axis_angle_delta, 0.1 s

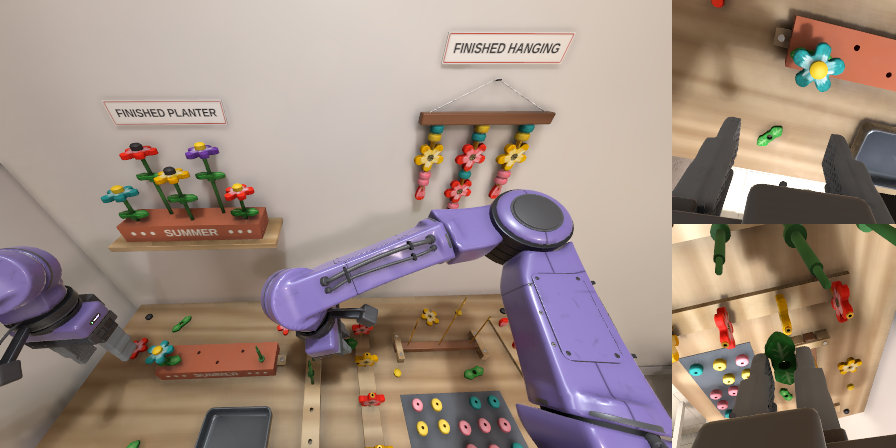R 343 -80 178, 6 -37 -93, 98 -15 12, 19. L 412 355 203, 0 -1 -100, -15 -99 1, 63. Base. Camera 134 -18 642, 78 -18 -60, -22 -97 0

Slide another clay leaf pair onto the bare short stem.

right position: -0.9 7.1 1.5; rotation: -0.53 0.54 -0.65 0.3; gripper: 0.0
left position: 1.4 1.7 3.2; rotation: 0.05 -0.01 1.00 9.0
base: 0.0 0.0 0.0
